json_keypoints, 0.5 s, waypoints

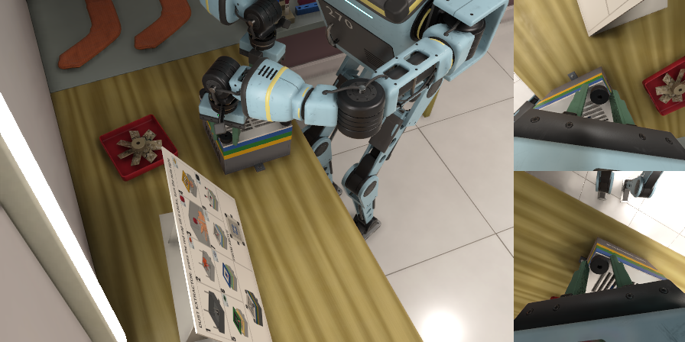R 326 -114 141, 0 0 -100, -33 94 0, 40. L 533 -13 140, 0 -1 -100, 53 -85 1, 40. Base. Camera 1068 720 1240, -39 -44 -81, -76 65 0
{"right": {"points": [326.0, -113.9, 261.2, 336.0, -142.2, 141.3, 316.4, -85.9, 141.2]}, "left": {"points": [532.6, -12.3, 260.0, 548.4, -38.5, 140.1, 516.9, 12.5, 139.8]}, "base": [0.0, 0.0, 0.000]}

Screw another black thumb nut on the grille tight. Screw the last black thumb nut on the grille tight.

{"right": {"points": [326.1, -113.7, 261.7, 355.5, -119.9, 141.8, 297.2, -107.6, 141.7]}, "left": {"points": [532.6, -11.8, 260.2, 562.6, -13.1, 140.2, 502.6, -13.8, 140.2]}, "base": [-0.1, 0.2, 0.001]}
